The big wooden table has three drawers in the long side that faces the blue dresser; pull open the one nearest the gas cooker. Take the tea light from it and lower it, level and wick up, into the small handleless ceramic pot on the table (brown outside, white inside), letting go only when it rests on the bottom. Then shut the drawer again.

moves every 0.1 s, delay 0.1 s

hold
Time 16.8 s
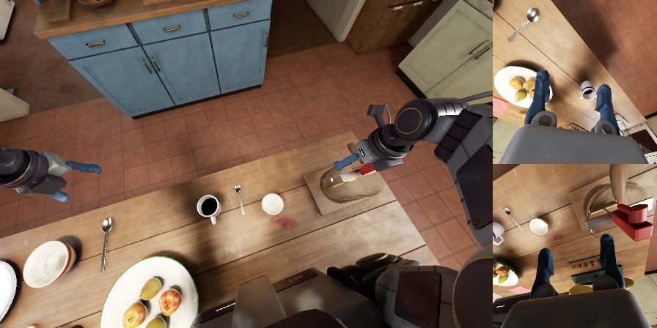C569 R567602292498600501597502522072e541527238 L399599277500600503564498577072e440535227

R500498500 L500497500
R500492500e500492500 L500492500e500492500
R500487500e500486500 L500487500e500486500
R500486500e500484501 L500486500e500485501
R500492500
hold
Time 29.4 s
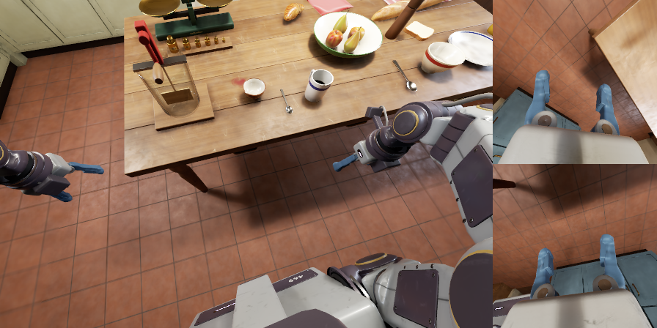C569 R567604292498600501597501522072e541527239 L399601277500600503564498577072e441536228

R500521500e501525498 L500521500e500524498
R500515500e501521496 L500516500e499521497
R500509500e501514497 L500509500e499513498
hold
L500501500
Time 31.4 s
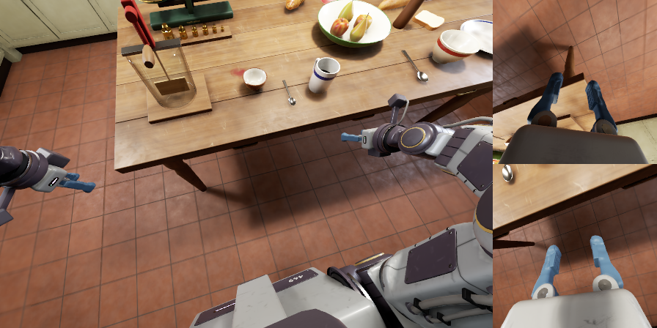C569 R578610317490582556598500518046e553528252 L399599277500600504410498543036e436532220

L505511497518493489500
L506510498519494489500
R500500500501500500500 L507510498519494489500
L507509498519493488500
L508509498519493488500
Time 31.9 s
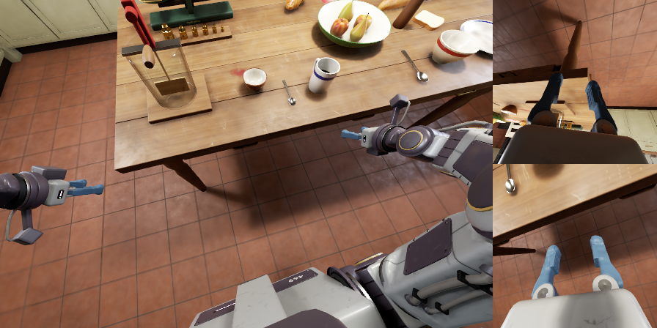C569 R580611321489577563598500517046e555529255 L401604276512595529403504526036e427531206

L508509499518493487500e482507478
L509509500518493487500e489505487
L510509500518493486500e490506492
L511509500518493486500e487508493
L512510500517493486500e486510496
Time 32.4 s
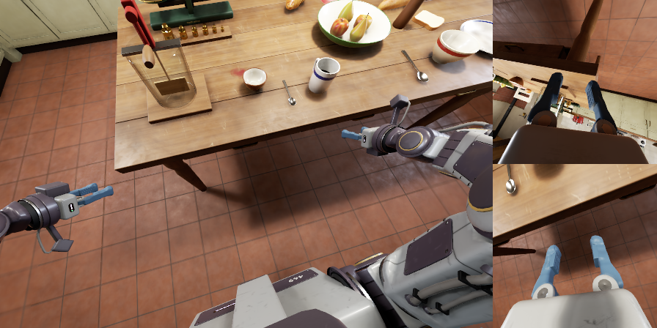C569 R580611321489577563598500517046e555529255 L406608276525578558403518517036e420534197

L513510501516493485500e485511501
L514511501515493484500e485512507
L516511502515492483500e484514511
L518512502514492483500e483517515
L521512503513492482500e480522513
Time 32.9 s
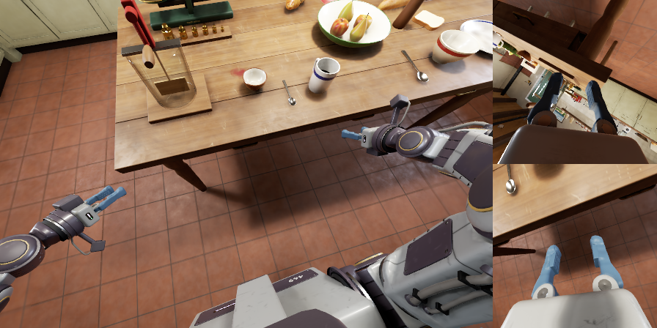C569 R580611321489577563598500517046e555529255 L412613276532554578408536513036e413539198

L523513505511492482500
L527515506510492481500
L530516507508492480500
L534516508507492479500
L537517510505492479500
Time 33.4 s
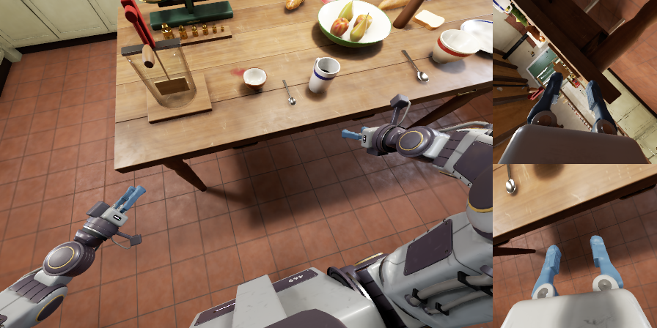C569 R580611321489577563598500517046e554529255 L422619278533531589419558510036e403551203

L540517512503492479500
L544518514501492479500
L547518515500492479500
L550519517498492478500
L552519519497491478500
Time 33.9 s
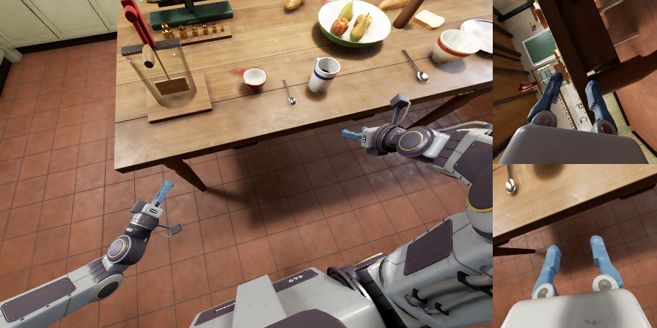C569 R580611321489577563598500517046e554529255 L440626284528516594441580504036e395573212

L556518521497491479500e523564548
Re500500501 L558518522496491480500e528570540
R500500500 L559518523495490480500e535574531
L559518524494489480500e544574526
L560515525494488481500e554572521
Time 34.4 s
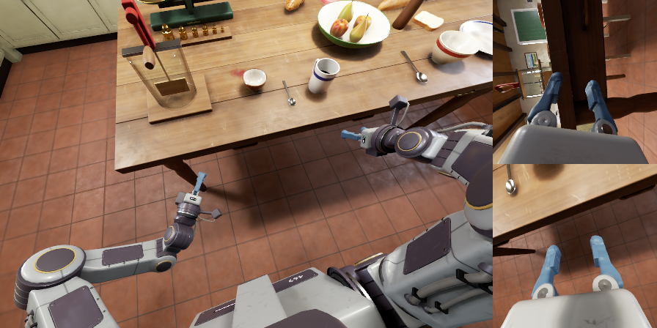C569 R580611321489577563598500517046e554529255 L463635294519514597469595492036e404601231

L560515525494488482500e563563518
L556514524494488483500e566548517
L550512522494488485500e564532515
L541509518495490489500
L531506513496493492500
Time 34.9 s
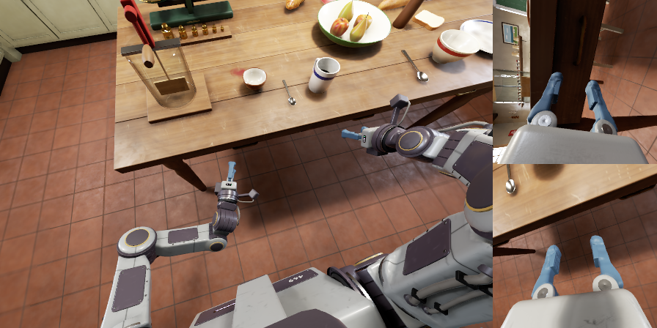C569 R580611321489577563598500517046e554529255 L487642305505520598498598480036e430625240

L519503507498496495500
hold
L503499501
hold
hold
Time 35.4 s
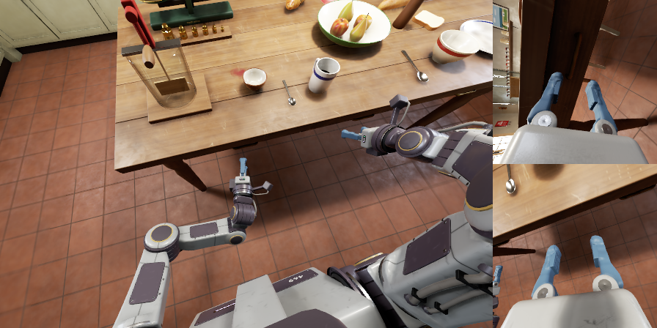C569 R580611321489577563598500517046e554529255 L496643308500523597507597477036e441628242

hold
hold
L501500501
hold
hold
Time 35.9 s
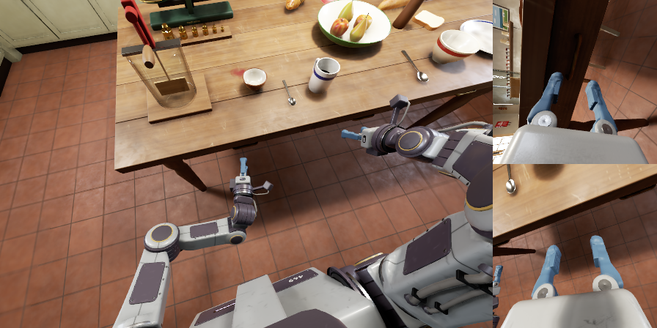C569 R580611321489577563598500517046e554529255 L496643308500523597507597477036e441628242

hold
hold
L500502512
L501505525
L502508537
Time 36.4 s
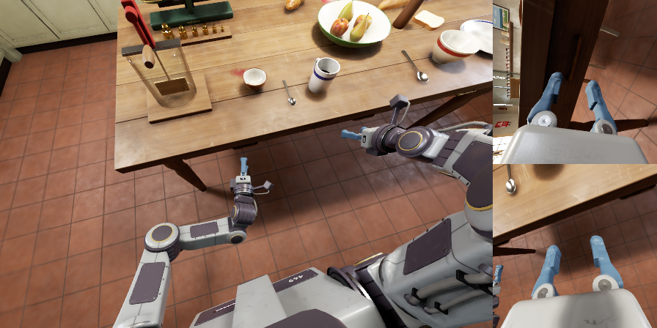C569 R580611321489577563598500517046e554529255 L496643309500523597507597477036e441628242

L502510541
L501510538e510505499
L500509533e511504500
L500508526
L500506520
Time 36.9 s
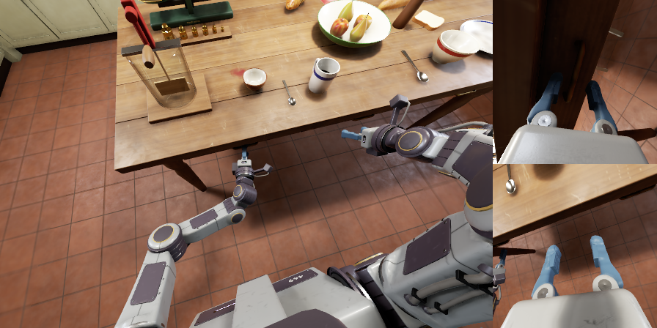C569 R580611321489577563598500517046e554529255 L497647326499523597507597477036e444630242

L500503512
hold
L500500501
L500500500500500500464
hold
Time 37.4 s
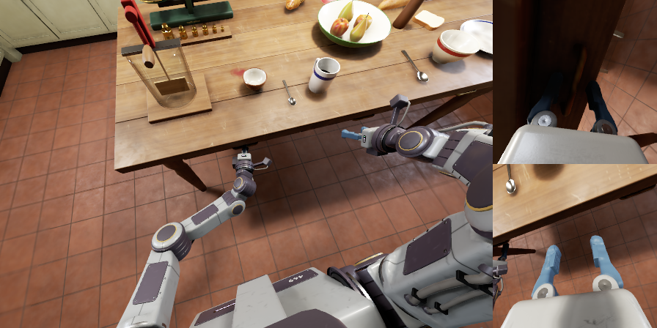C569 R580611321489577563598500517046e554529255 L497649331500523597507597477036e447629243

hold
hold
hold
hold
hold
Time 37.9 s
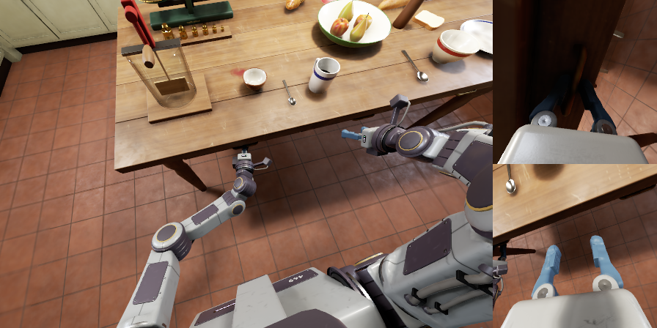C569 R580611321489577563598500517046e554529255 L497649331500523597507597477013e447629243

hold
hold
hold
hold
hold
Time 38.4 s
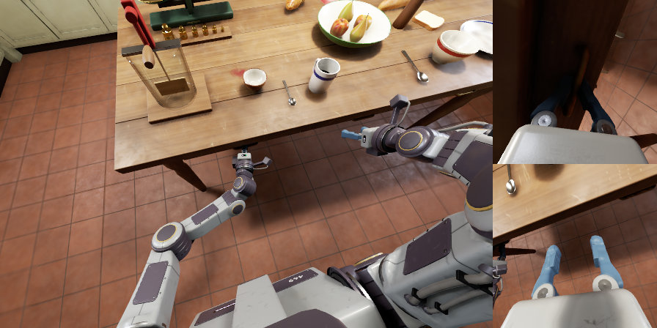C569 R580611321489577563598500517046e554529255 L497648331500523597507597477003e447629243

L502502490
L505501480500501501500
L509501465
L513500454500502500500e496504496
L515500447501502499500e501504497
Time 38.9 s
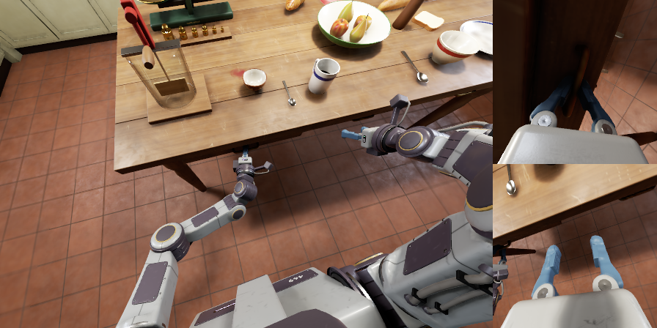C569 R580611321489577563598500517046e554529255 L498648326500522597506597478003e445630242

L516500445501502499500e508504498
L517501443501503499500e516513490
L518501442500503499500e522538463
L518501441500503499500e526554437
L517501441e528553424
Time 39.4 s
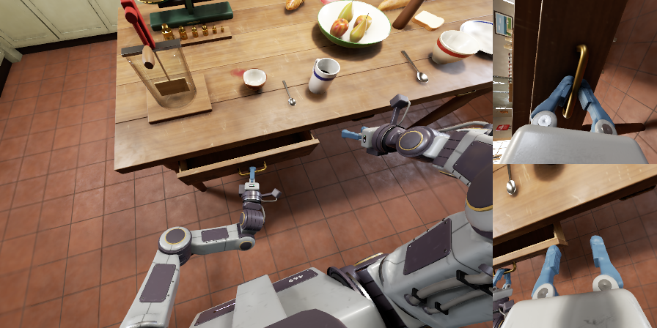C569 R580611321489577563598500518046e554529255 L504648305503521598506598479002e449635237

L517501441501501500500e527540425
L517501441501501500500e524527429
L517501442501502500500e521518432
L516501444501502500500e518511433
L515501449e514505438
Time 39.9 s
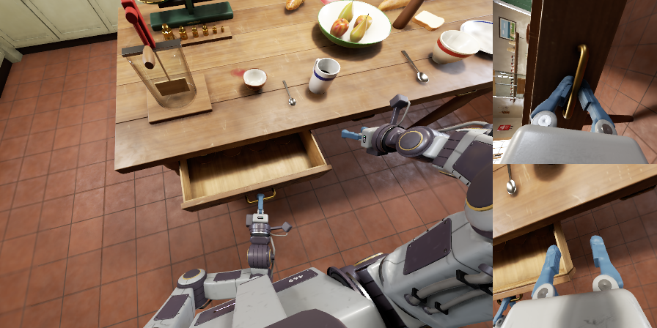C569 R580611321489577563598500517046e554529255 L512648277506519598505598480002e460652206

L513500456e511501445
L511501465500501499500e508497455
L508500474e505496464
L506500483500501500500e503497477
L504500491500501500500
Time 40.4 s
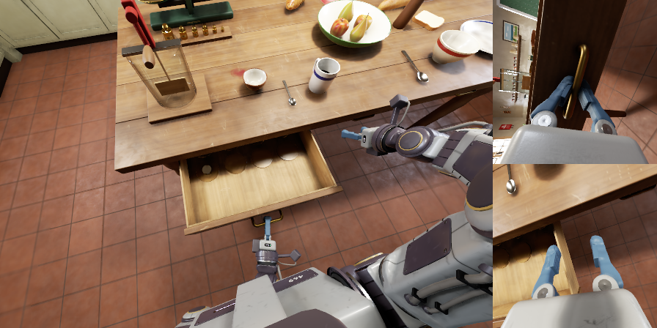C569 R580611321489577563598500517046e554529255 L516648260508518598505598481002e465653184

hold
hold
R485503497499496500503 L502500498500501500518
R467505495499491500500 Le500499494
R448508494498486499500
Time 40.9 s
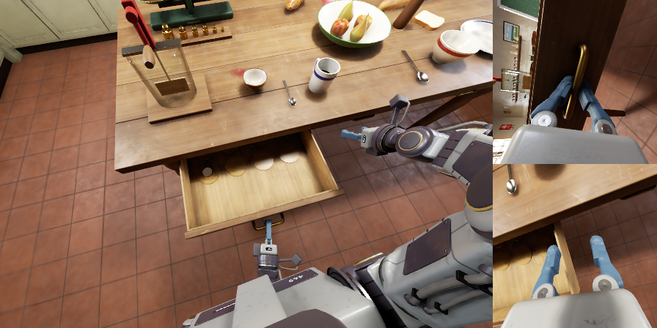C569 R578611321488577563598500518046e554529255 L517648258508518598505598482002e465653182

R439509494498483499500 L500501499
R433510495498481500500
R431510494499481500500 L499500501
R432511492499481500500
R432511489500482501500e486501491
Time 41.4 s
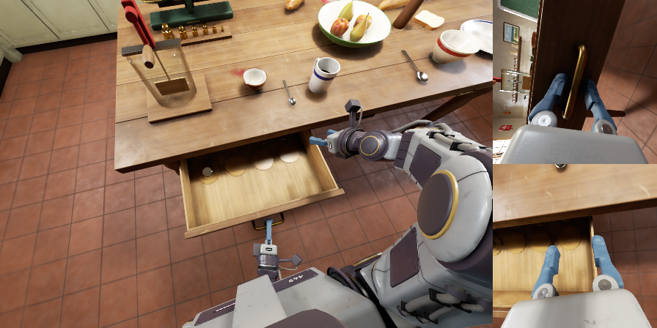C569 R553615318474578557591500542049e542531253 L517648258509518598505598482024e465652180

R433512486500482501500e499497490
R433511483501482502500e507494491 L501500500500501500500e500499494
R435511479501483501500e508495494 L501500500
R435510477501484502500e508496498 L500500500500501499500
R436510476501486501500e505498501 L500500500500502499500
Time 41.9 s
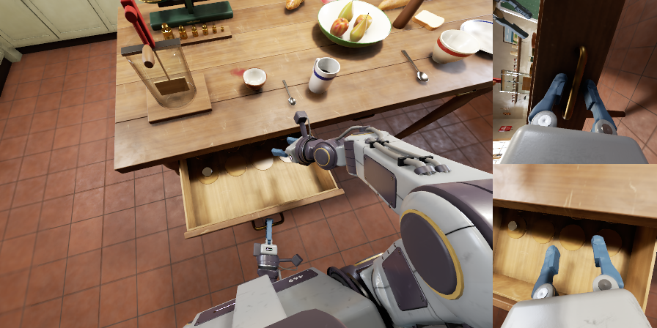C569 R523620312460578548577500564049e539530249 L517648258509518598505598482024e465652179

R436510477501489501500e501501504
R436512480e494505508
R436516483e501511525 L500500500500501500500
R440520490500502501500e519524557
R446521497500506502500e525542577
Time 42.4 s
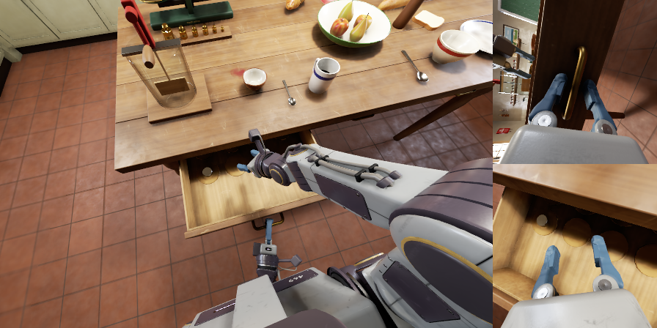C569 R496626303453577542566499575049e539532252 L517648258511518598505598481024e464652179

R450522505501510502500e512561578
R450526509501514501500e487574562
R450530509500515500500e468574541
R453530508500514500500e459564520
R461527506500512500500e459548504
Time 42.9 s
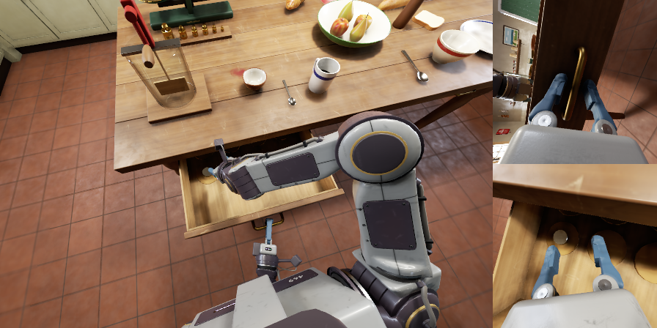C569 R474636303457577548574500567049e539556280 L517648258512518598505598481024e464652179

R470521504501509501500e468536498
R480514503501506501500e479524497
R490507502e490514499
L500500500
hold
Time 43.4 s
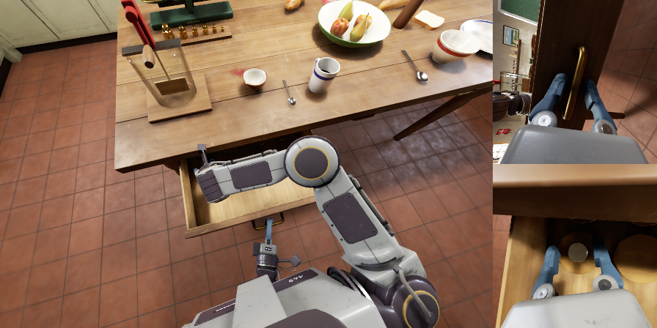C569 R459646305464577553583500556049e527572281 L517648258512518598505598481024e464652179

hold
hold
hold
hold
R500501501
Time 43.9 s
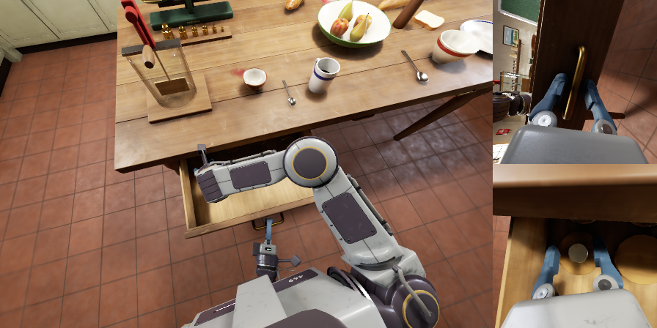C569 R459646305464576554583500555049e527572281 L517648258512518598505598481024e463652179

hold
hold
hold
R500505499
R500510498e499510502
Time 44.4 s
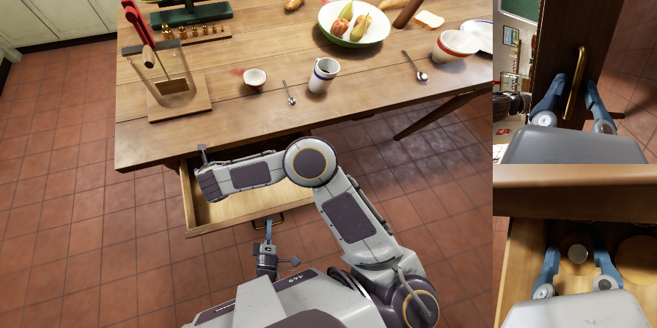C569 R459646305464576554583500555049e527572281 L517648258512518598505598481024e463652179

R500514497e499514503
R500515498e500516504
R500513499e501515504
R500511500e501512503
R500506500e500508502
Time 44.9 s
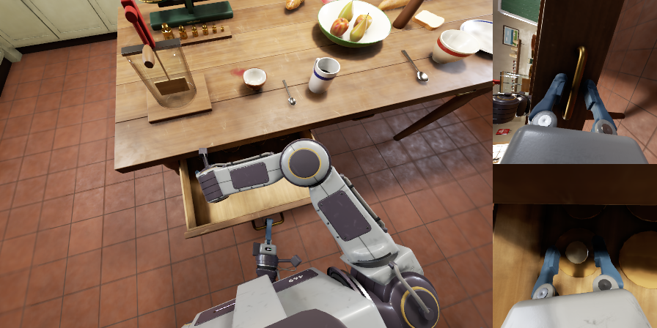C569 R459651305464576554583500555049e526577283 L517648258512518598505598481024e464652179

Re500504501
hold
hold
hold
R500500500500500500485
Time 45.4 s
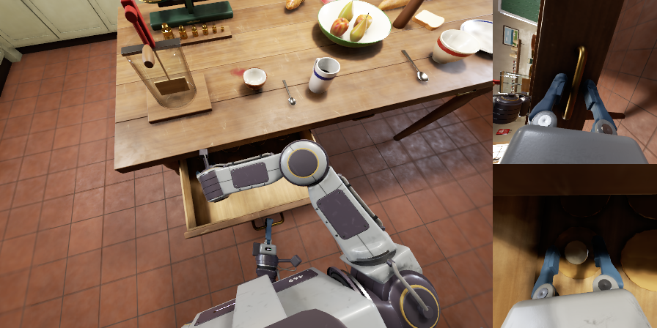C569 R459653305464576554583500555049e527579283 L517648258512518598505598481024e464652179

hold
Re501505502
hold
hold
R500499500
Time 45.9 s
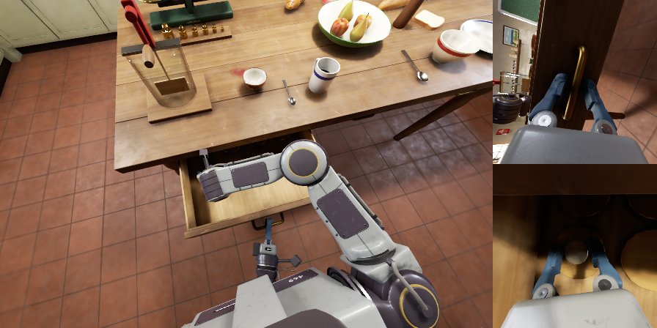C569 R459653305464576554583500555035e527580283 L517648258512518598505598481024e464652179

R500499500500500500497
hold
R500500500500500500496
R500500500500500500509
hold
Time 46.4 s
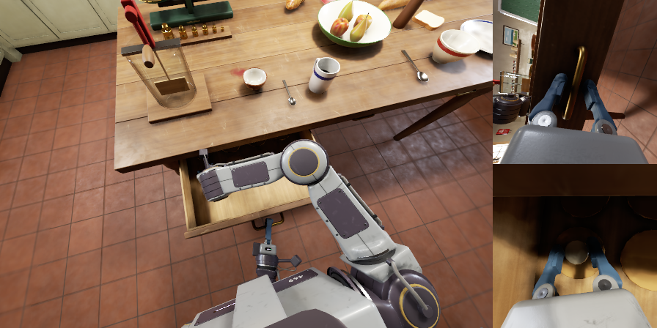C569 R459652305464576554583500555034e527580284 L517648258512518598505598481024e464652179

hold
hold
hold
R500500500500500500510
R500500500500500500505
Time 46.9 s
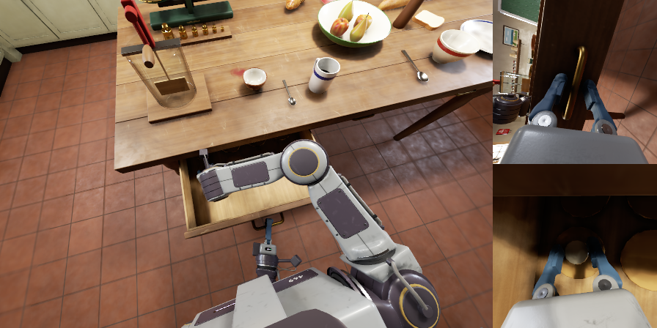C569 R459652305464576554583500555035e527580284 L517648258512518598505598481024e464652179

hold
hold
hold
hold
hold
